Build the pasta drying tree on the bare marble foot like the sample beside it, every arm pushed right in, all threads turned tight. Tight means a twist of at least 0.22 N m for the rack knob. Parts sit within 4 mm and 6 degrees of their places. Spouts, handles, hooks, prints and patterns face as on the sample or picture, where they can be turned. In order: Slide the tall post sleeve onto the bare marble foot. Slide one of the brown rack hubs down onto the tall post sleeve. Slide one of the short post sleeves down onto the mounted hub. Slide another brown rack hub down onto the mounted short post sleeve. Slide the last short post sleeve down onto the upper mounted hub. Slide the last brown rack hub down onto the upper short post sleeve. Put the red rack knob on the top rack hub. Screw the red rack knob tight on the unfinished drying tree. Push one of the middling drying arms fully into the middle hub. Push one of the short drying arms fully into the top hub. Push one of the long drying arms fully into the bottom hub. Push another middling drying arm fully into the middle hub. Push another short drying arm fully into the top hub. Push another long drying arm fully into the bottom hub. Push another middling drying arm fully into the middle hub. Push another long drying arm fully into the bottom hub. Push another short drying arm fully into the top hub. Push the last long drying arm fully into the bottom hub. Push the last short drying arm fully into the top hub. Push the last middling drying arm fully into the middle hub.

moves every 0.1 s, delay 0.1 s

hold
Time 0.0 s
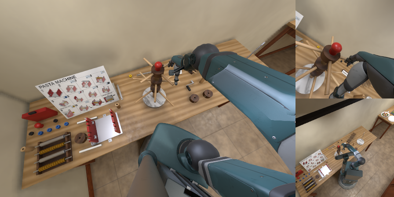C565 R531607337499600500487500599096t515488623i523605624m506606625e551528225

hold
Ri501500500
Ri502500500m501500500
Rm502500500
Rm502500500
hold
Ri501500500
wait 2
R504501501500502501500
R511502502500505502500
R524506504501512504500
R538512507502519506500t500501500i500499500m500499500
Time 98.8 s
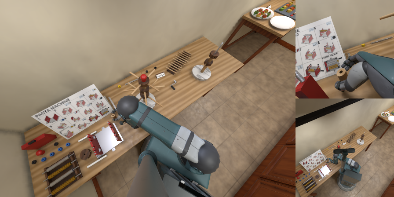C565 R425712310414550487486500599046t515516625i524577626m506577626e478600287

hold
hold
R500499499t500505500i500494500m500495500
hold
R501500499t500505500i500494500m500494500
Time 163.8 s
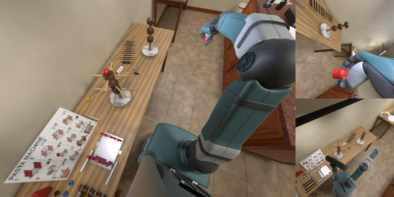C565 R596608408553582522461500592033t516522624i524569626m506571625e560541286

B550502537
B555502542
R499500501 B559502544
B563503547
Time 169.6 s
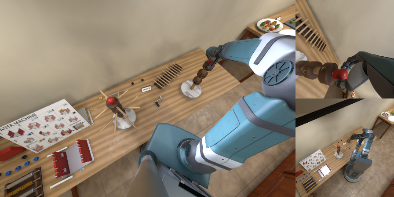C565 R605624378556581516470503595033t515522624i524568625m506570625e560533273

hold
hold
Rt501505499i500497499m500498499
R500500500t499500500i500499500m500499500
Rt500498500i500502500m500502500
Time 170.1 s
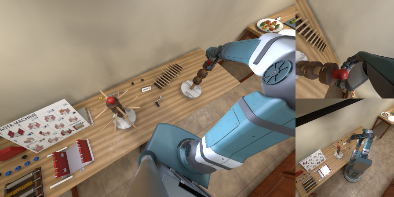C565 R605625378556581516470503595034t516521624i524569625m506571625e561533273

Rt500496500i500504500m500505500
Rt500496500i500505500
Rt500497500
Rt500499500i500504500m500502500
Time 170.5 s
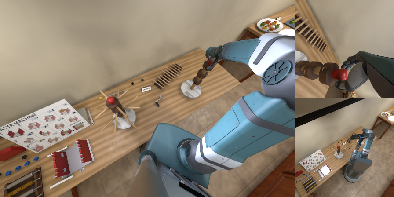C565 R605625378556581516470503595042t515517624i524573625m506575625e561533273

Ri500503500
R499500500493493495500
R499501500481479486500
R499502500473468481500
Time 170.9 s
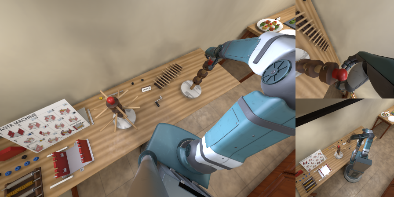C565 R605625378560579514462512592045t515517624i524576625m506576625e561533274

R499502500471464482500
R500501499471463485500
R501500499473461488500
R501500498474459491500
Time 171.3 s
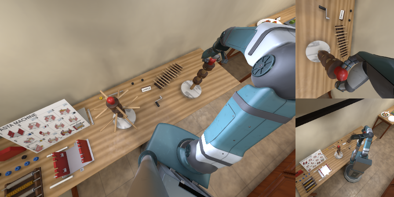C565 R605625378570569519431557545045t515517624i524577625m506576625e562537280

R502500498475459494500
R503499498476459497500
R504499498477458501500
R504499499483468503500
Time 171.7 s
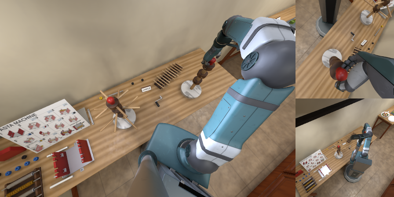C565 R605625378558574534430566474045t515517624i524577625m506576625e565542289

R502500500492485502500
hold
R500499499
hold
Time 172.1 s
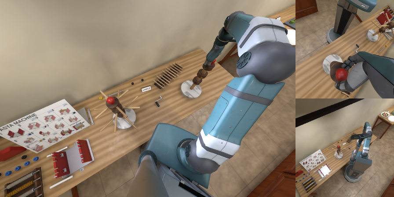C565 R605625378548580536436560452045t515517624i524577625m506576625e567547294

hold
Rt500501500m500501500
R500501500t500505500i500498500m500499500
Ri500495500m500496500
hold
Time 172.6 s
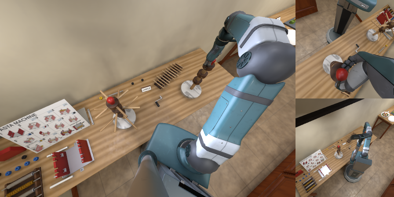C565 R605625378548580536436560452044t515518624i524576625m506577625e567547294

Rt500504500i500495500m500496500
Rt500499500i500495500m500499500
Ri499500500m500501500
Rt500503500i500499500m500499500
Rt500507499i499498499m500498499
R500500500500502500500t500506499
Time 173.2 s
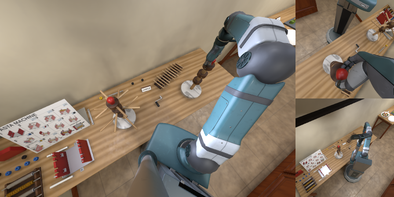C565 R605625378548580536436560452037t515520624i524572625m506573625e567547294

R500500501500512500500
R499500502500525500500t500506499i500497500m500497500
R498500504500537500500t501507499m500496500
R499501506500546500500
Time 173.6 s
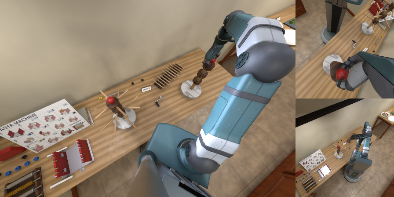C565 R605625378556580522426560471035t514522624i524570625m506573625e567548295

R500501507500550500500t502507499i500497499m500496499
R501501507500551500500t502508499m500495499
R503501506500552500500t502509499i499496499
R504501506501552500500
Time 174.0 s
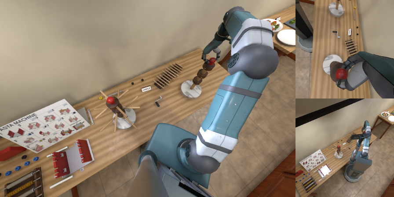C565 R605625379556580477426560530034t515522624i524569625m506572625e569554301

R505501505501552500500
R506501503500553500500
R507501502500554500500
R508501501500554500500
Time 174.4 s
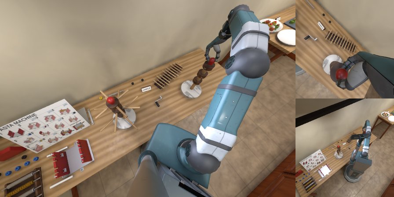C565 R606625379522580444470560574034t515522624i524569625m506572625e573561305

R508501500500554500500
R507502498500554500500
R507501497501553500500
R506501496500553500500
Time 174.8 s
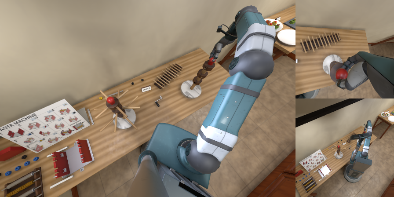C565 R607625380474580446534560572034t515522625i524569625m506571625e577562305

R505501495500553500500
R504501494500553500500t501508498i500498500m500497499
R503501494500552500500t501510498
R502501493500552500500t501509498
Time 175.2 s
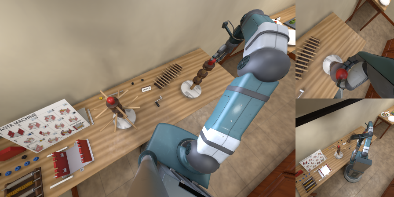C565 R607625379443580481576560525034t515522624i524569625m506571625e577556300

R501501493500551500500t502510498
R499501494500550500500i499497499
R498501495500549500500
R497501495500549500500
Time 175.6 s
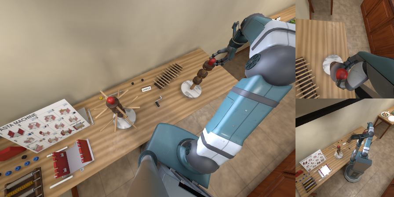C565 R607625378446580527572560466034t515522624i524569625m506571625e575549293

R496501496500548501500
R496501497499548501500i500498500
R496501498499547501500
R495501499500546500500
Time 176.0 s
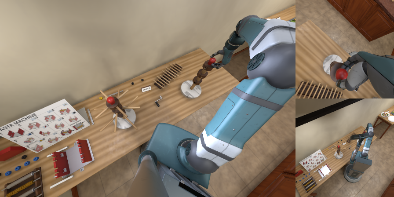C565 R607625377478580556530560426034t515522624i524569625m506571625e571545290

R496501500500539500500
R497501501500530500500
R499501501500517500500
Rt502508499
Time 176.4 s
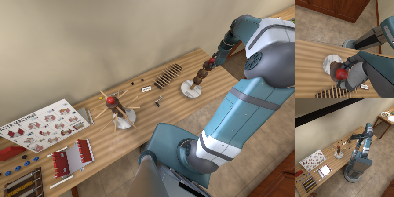C565 R606625377509580560489561421034t515522624i524569625m506571625e569544289

Rt501503500i500499500m500499500
R501501500500500500500t500499500i500501500m500501500
Rt500497500i500504500m500504500
R501501501t500495500i500506500m500506500
Rt501493500i500509500m500507500
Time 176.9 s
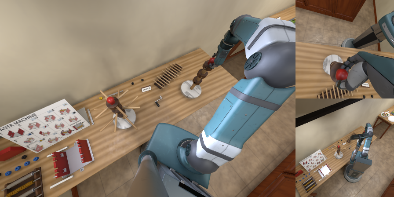C565 R606625377510580560487560421037t514520624i524570625m506572625e568544290

Rt501495500
hold
Rm500501501
Rt500501500
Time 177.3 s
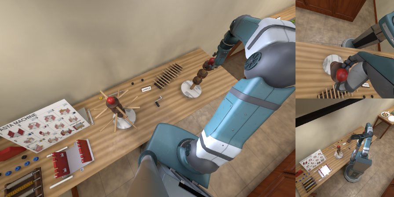C565 R606625377510580560487560421050t515514624i524579625m506579626e568544290

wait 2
R501498500500488500500
R503497500500475500500
R505498500500464500500
R506500501500457500500
